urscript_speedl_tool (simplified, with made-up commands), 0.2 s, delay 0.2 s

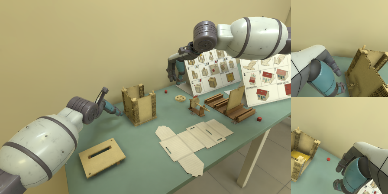R 128 333 723, -5 100 4, -45 -6 89, 22, tips 21 37 154, 30 80 155, 6 79 155. L -165 456 651, 59 70 40, 60 -5 -80, 10, tips 21 -37 153, 23 -80 155, 9 -54 93. Base. Camera 517, -3 51 86, 100 6 0

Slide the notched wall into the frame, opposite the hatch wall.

right: speedl(in_tool([-0.200, -0.135, -0.009, 0.01, -0.02, -0.02]), a=5)
right: rq_move(207)
right: set_thumb([0.000, 0.000, 0.000])
right: set_index([0.000, 0.000, 0.000])
right: set_middle([0.000, 0.000, 0.000])
left: speedl(in_tool([0.000, 0.000, 0.000, 0.00, 0.00, 0.00]), a=5)
left: rq_move(234)
left: set_thumb([0.000, 0.000, 0.000])
left: set_index([0.000, 0.000, 0.000])
left: set_middle([0.000, 0.000, 0.000])
set_base([0.000, 0.000, 0.00])
